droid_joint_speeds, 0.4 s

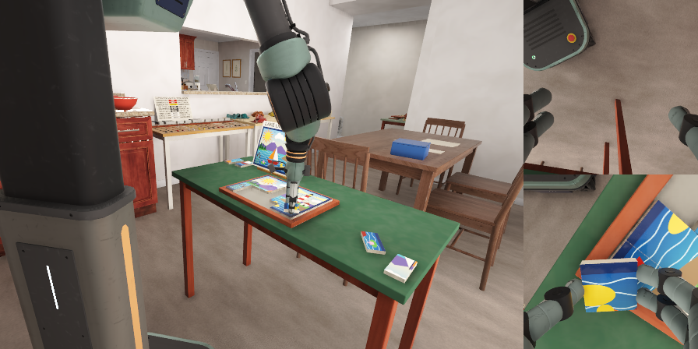R joints -19 26 95 25 -76 -1, 306 -380 62, 0 0 -100, 100 6 0, 44, tips 0 -31 145, 12 30 147, -12 30 147. L joints -23 14 125 13 -102 -110, 291 276 185, 0 0 -100, 47 88 0, 103, tips 0 61 145, 12 -59 147, -12 -59 147. Torso joints 873. Base. Camera -488 -393 422, 94 13 -32, 16 -99 5

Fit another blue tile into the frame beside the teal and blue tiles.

[0.52, -0.61, -0.32, -0.58, -0.22, -1.66, 0.77, 0.000, 0.000, 0.000, 0.000, 0.000, 0.000, 0.000, 0.000, 0.000, 0.00, 0.00, 0.00, 0.00, 0.00, 0.00, 0.18, 0.000, 0.000, 0.000, 0.000, 0.000, 0.000, 0.000, 0.000, 0.000, 0.000, 0.000, 0.000, 0.000]
